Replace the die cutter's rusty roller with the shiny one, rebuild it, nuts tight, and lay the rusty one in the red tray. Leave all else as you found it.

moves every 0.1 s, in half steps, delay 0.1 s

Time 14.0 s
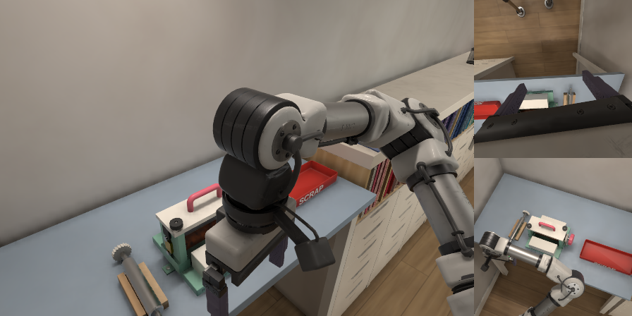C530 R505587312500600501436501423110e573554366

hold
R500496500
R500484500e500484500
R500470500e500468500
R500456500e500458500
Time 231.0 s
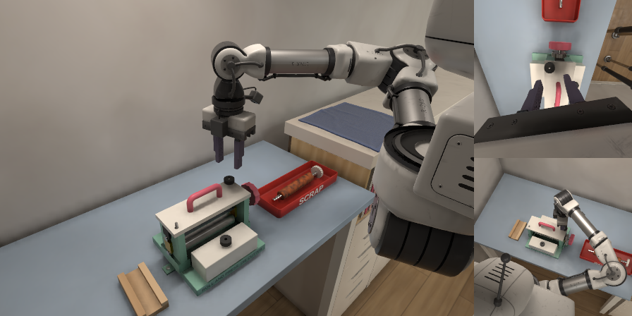C530 R495590397500600500588500453042e586538401

R499504473500392500500
R499504473500392500500
R499504476500392500500
R499504476500392500500
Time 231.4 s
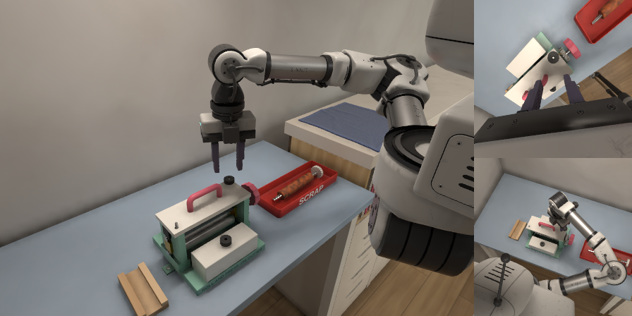C530 R495590391500600500595500530042e584543404

R497504475500392500500
R499502473500392500500e491512505
R499502476500392500500e498488499
R500504474500392500500e494496501
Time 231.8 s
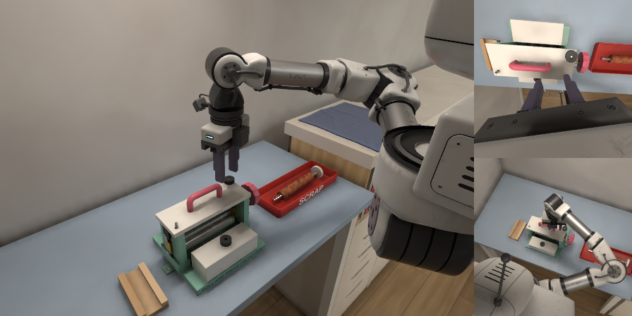C530 R495591386500600500545500589042e581549406

R500504474500392500500e493500502
R499504476500392500500e493500502
R497502475500390500500e488510506
R497502475499390502500e493500502
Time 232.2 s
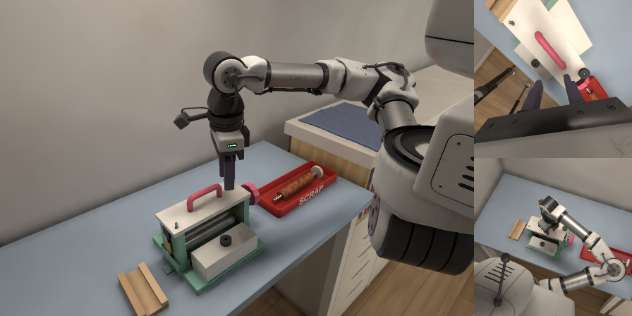C530 R495592381501600500467500595042e580547406

R499504476499392502500e493502502
R500504474500394500500e487518507
R499504476502392501500e487504503
R497504475502392501500e490500502
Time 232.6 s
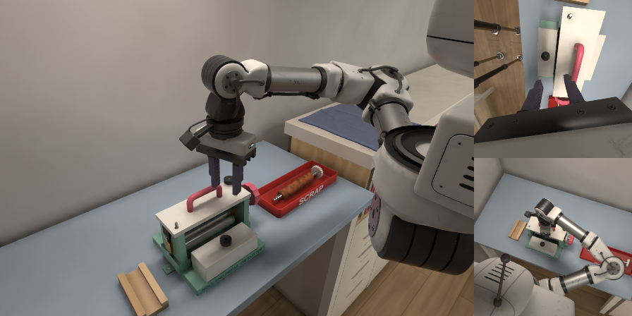C530 R494592375500600500410500543042e578550407

R500504474500392500500e486508504
R499508476500394500500e489506504
R499528479500404500500e489512504
R499550482500420500500
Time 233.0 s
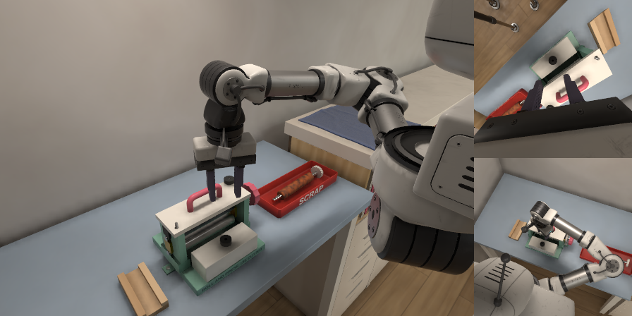C530 R494594370500600501406500466042e575550407

R499574486500444500500
R499590492500468500500
R501582496
R501562498499496502500
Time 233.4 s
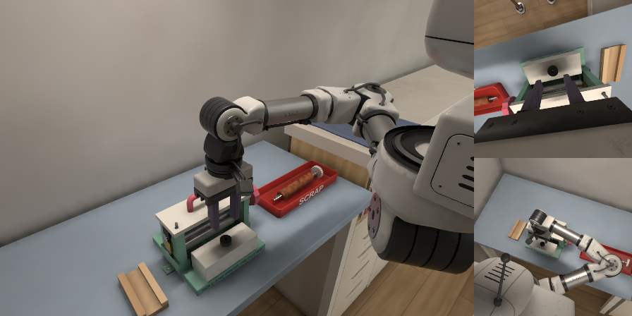C530 R494610368500600500424501435042e574559409

R500534500
R500514500
hold
hold
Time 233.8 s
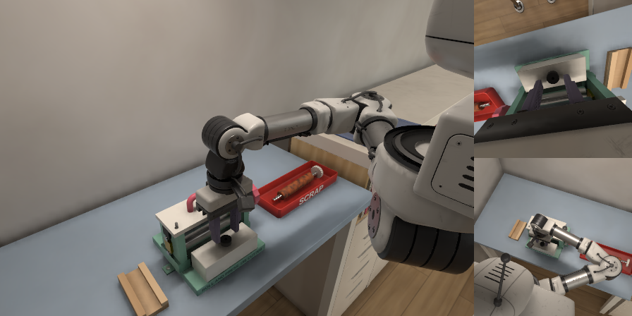C530 R494617368500600500424500435042e574564409

hold
R501512498500512500500
R501524498500520500500
R500526497500520500500
R500522497500516500500
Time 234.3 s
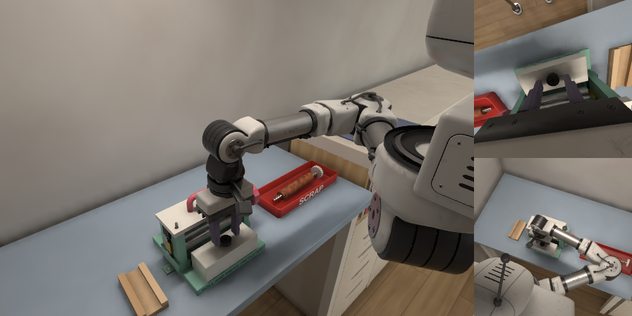C530 R494619368500600500420500441042e575565409

R501512498500510500500
R500504500
hold
R500500500500500500460
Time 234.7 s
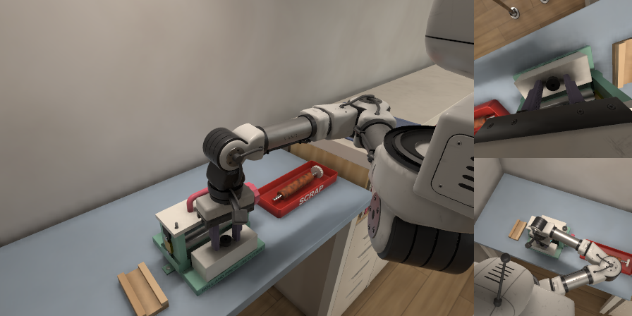C530 R494622367500600500415500447042e574566409

R500500500500500500460
R500500500500500500460
hold
R500500500500500500472
hold
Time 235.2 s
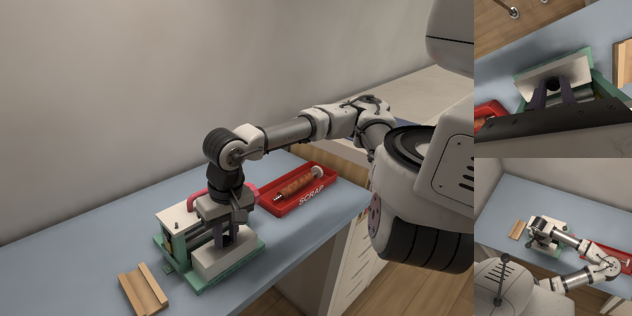C530 R494622367500600500415500447025e574566409

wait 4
R499476502
R497450500500496500500
R490428500500486500500
R481416498501470498500
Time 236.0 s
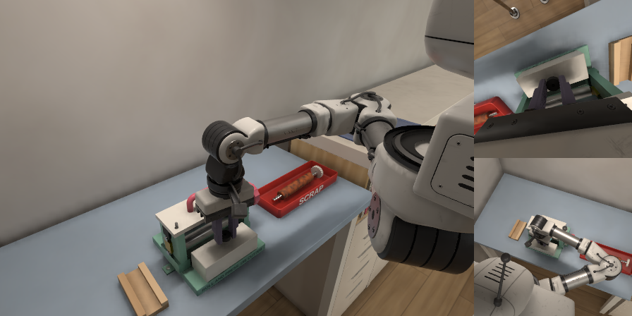C530 R494617367499600500416500446025e574564409

R465416492501446498500
R450424488500424500500
R439434487500408500500e429454499
R436440487500402500500e424456495
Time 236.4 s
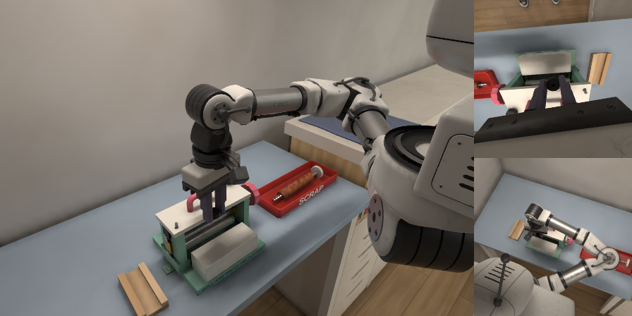C530 R487600366500600500441500419025e565556410

R439446487502406501500
R445456489502416501500
R458478492500434500500
R469500493500452500500
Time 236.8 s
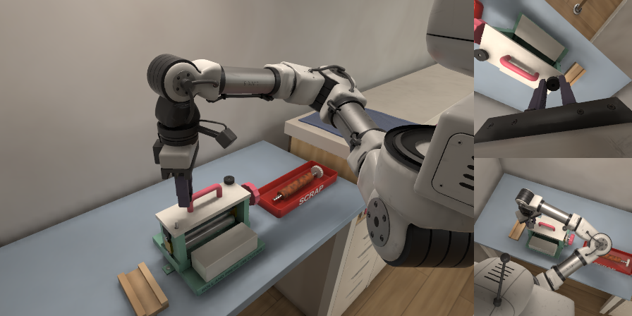C530 R474588363500600500505500400025e549550409

R481524495500470500500
R490540497502484501500
R497532497
R500516500
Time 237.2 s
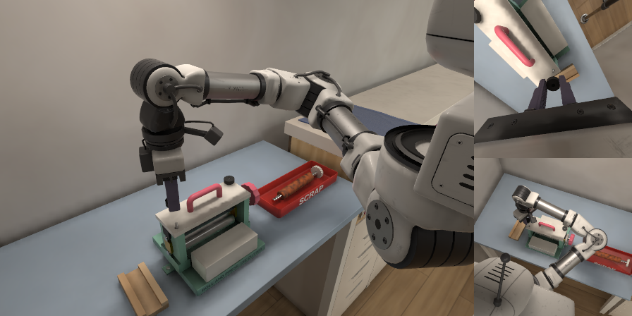C530 R469592362500600500530500405025e544554409

hold
hold
hold
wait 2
R503516500
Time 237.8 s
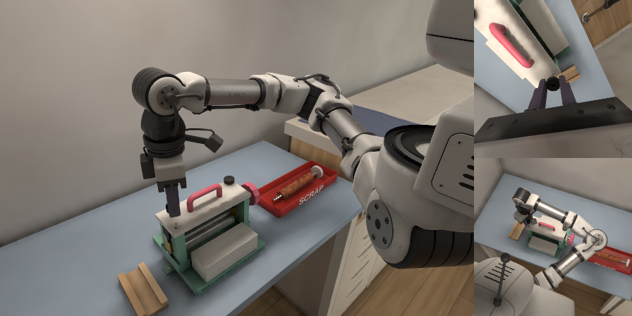C530 R469594362500600501530501405025e544555409

R503530500
R503532500
R503526500
R503524500
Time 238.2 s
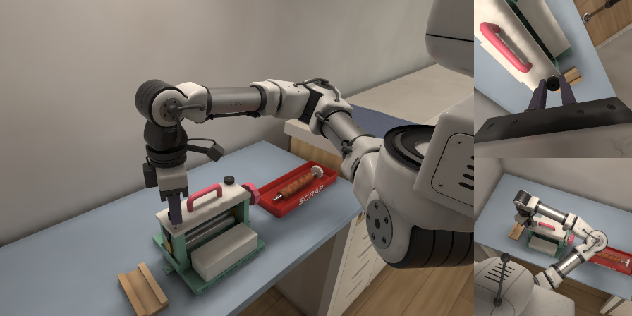C530 R470599362500600501530501405025e545557409

R500520500
R500518500
R500516500
hold
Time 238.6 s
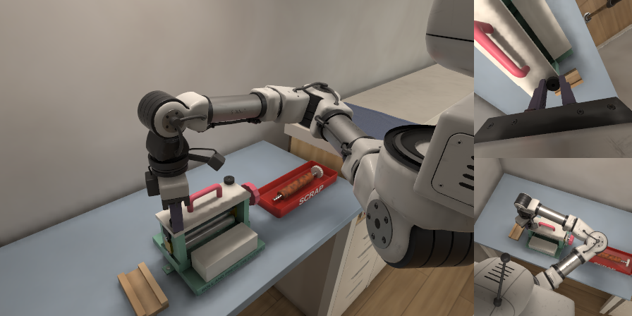C530 R470604362500600501530501405025e545560409

hold
R500506497498548499500
R500506497498596499500
R500506497500616500500
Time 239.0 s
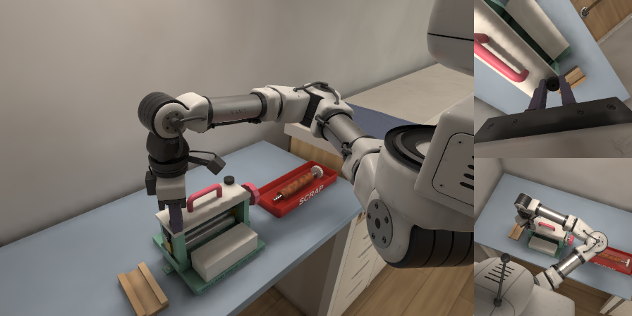C530 R470604362500600501507501400024e545559409

R500506497498618499500
R498506499498620499500
R498506499498620499500
R498506499500620500500
